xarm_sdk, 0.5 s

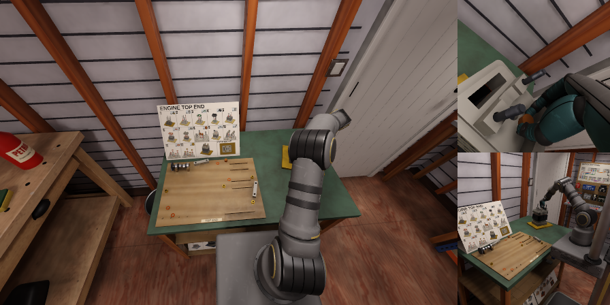R 567 -303 185, -2 -9 -100, 96 -29 1, 5, tips 13 27 104, 13 51 105, 5 38 53. Base. Camera 17 153 746, 65 -4 -76, -6 -100 0
arm.set_servo_cartesian([567.0, -303.5, 184.7, 179.6, 5.0, 73.2])
arm.set_gripper_position(52)
arm.move_thumb(12.5, 26.7, 104.5)
arm.move_index(13.0, 50.5, 105.4)
arm.move_middle(5.5, 38.0, 52.8)
base.move(0.0, 0.0, 0.0)

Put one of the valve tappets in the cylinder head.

arm.set_servo_cartesian([566.9, -303.3, 184.4, 179.6, 5.0, 73.2])
arm.set_gripper_position(100)
arm.move_thumb(12.6, 23.0, 104.7)
arm.move_index(12.9, 53.1, 105.6)
arm.move_middle(5.4, 37.5, 53.4)
base.move(0.1, -0.1, 0.0)
